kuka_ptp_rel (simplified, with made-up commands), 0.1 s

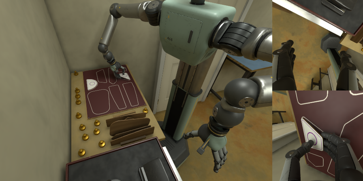R joints 60 83 -113 98 -60 3 122, 174 -499 886, -40 13 -91, 86 -30 -42, 21, tips 0 -20 145, 23 18 147, 0 18 147, -23 19 147. L joints 128 75 -136 128 -77 2 -131, 379 381 1116, -1 0 -100, 0 -100 0, 126, tips 0 76 145, 23 -74 147, 0 -74 147, -23 -74 147. Torso joints 922. Base. Camera 758 417 1676, -47 -57 -67, -78 63 2

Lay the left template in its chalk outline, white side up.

R: PTP_REL {A1 0.29, A2 -0.14, A3 0.33, A4 -0.33, A5 -0.60, A6 0.24, A7 -0.11}
R: GRIP(20.5)
